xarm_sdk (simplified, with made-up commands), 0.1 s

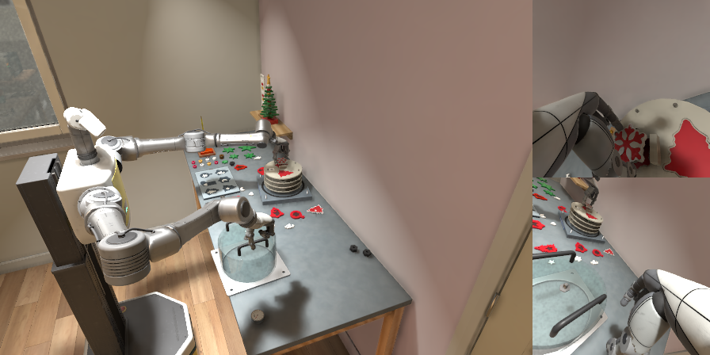R 575 -380 1032, 0 0 -100, 91 42 0, 38, tips 13 14 134, 16 88 135, 7 47 80, -11 43 71. L 914 253 973, 0 0 -100, -94 -35 0, 37, tips 12 -11 134, 16 -82 135, 7 -48 72, -11 -46 64. Base. Camera 312 -1246 1845, 27 81 -52, 94 -34 -3
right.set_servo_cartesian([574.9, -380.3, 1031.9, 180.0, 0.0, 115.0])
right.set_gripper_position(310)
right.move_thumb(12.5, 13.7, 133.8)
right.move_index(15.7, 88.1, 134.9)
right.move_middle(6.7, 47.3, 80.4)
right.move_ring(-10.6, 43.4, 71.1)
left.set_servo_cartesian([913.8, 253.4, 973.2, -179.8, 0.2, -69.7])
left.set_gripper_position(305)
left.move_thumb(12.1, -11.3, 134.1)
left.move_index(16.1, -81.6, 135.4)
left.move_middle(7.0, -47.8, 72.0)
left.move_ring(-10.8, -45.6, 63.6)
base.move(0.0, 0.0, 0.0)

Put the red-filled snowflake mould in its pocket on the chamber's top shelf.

right.set_servo_cartesian([574.8, -380.1, 1032.0, 180.0, 0.0, 115.0])
right.move_thumb(12.7, 13.7, 133.9)
right.move_index(15.8, 88.2, 134.9)
right.move_middle(6.7, 47.3, 80.1)
right.move_ring(-10.6, 43.4, 71.2)
left.set_servo_cartesian([914.6, 252.8, 960.1, -179.8, 0.3, -69.5])
left.set_gripper_position(183)
left.move_thumb(12.1, -17.2, 134.2)
left.move_index(16.5, -76.6, 134.6)
left.move_middle(7.0, -47.9, 72.0)
left.move_ring(-10.7, -44.8, 64.2)
base.move(-0.1, -0.1, 0.0)
